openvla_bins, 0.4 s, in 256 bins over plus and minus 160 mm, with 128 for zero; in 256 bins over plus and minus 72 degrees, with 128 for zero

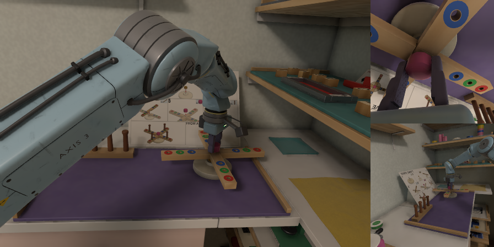R 79 72 709, -5 92 38, -56 29 -78, 33. Camera 418, 5 -93 -38

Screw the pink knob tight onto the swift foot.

123 125 136 124 203 159 95
